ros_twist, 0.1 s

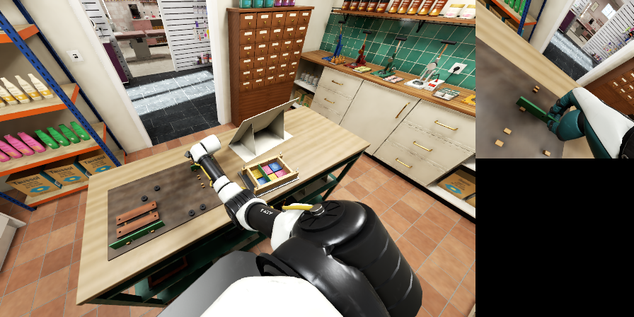R 627 -304 48, 0 0 -100, 98 -19 0, 0, tips 15 38 124, 23 53 126, 7 53 125, -10 42 57, -22 41 52. Base. Head -40 46. Camera 56 -56 693, 53 -45 -72, -64 -77 0

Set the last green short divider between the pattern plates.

twist: {linear: {x: 0.002, y: -0.002, z: 0.202}, angular: {x: 0.00, y: 0.00, z: 0.00}}
gripper: {position: 0.000}
thumb: {thumb_x: 0.000, thumb_y: 0.000, thumb_z: 0.000}
index: {index_x: 0.000, index_y: 0.000, index_z: 0.000}
middle: {middle_x: 0.000, middle_y: 0.000, middle_z: 0.000}
ring: {ring_x: 0.000, ring_y: 0.000, ring_z: 0.000}
little: {little_x: 0.000, little_y: 0.000, little_z: 0.000}
cmd_vel: {linear: {x: 0.000, y: 0.000}, angular: {z: 0.00}}
head: {pan: 0.00, tilt: 0.00}
